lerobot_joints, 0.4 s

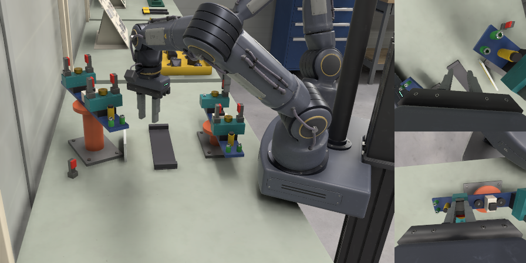R joints -32 19 -16 121 -19 49 0, 355 -142 1019, 0 0 -100, -51 86 0, 17. L joints 33 39 55 97 -52 75 -59, 472 208 1033, 0 0 -100, 99 -15 0, 33. Torso joints 577. Base. Camera -13 1175 1536, 30 -84 -45, -93 -35 4
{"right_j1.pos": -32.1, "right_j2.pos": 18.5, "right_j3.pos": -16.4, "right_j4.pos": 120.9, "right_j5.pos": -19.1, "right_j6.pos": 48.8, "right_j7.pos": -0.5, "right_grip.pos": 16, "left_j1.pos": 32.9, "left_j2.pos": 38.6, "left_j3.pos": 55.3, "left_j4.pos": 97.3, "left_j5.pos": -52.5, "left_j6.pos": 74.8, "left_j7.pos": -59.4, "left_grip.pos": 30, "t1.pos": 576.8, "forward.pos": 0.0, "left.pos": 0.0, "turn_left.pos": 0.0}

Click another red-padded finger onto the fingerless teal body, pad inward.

{"right_j1.pos": -31.4, "right_j2.pos": 20.1, "right_j3.pos": -16.5, "right_j4.pos": 121.7, "right_j5.pos": -19.0, "right_j6.pos": 46.3, "right_j7.pos": -0.7, "right_grip.pos": 0, "left_j1.pos": 32.8, "left_j2.pos": 38.7, "left_j3.pos": 55.2, "left_j4.pos": 97.0, "left_j5.pos": -52.5, "left_j6.pos": 75.0, "left_j7.pos": -59.5, "left_grip.pos": 30, "t1.pos": 575.7, "forward.pos": 0.0, "left.pos": 0.1, "turn_left.pos": 0.0}
